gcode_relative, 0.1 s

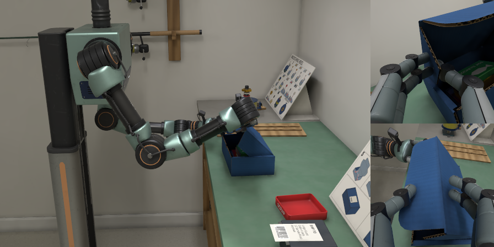R 526 -71 177, 3 88 -47, 99 4 15, 49, tips 0 -33 146, 12 33 147, -12 33 146. L 531 105 114, 90 -39 19, -30 -88 -37, 0, tips 0 9 146, 12 -11 148, -12 -5 146. Base. Camera 319 -1524 664, 1 95 -31, 100 -2 -2

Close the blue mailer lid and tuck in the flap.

T1 G91 G1 X0.0 Y0.0 Z0.0 A0.0 B0.0 C0.0 S49.4
T1 M100 (middle) 0.0 -1.1 1.0
T2 G91 G1 X-1.4 Y-1.8 Z0.6 A0.4 B0.0 C-0.9 S0.0
T2 M100 (thumb) 0.0 11.0 7.0
T2 M100 (index) 0.0 -12.0 6.0
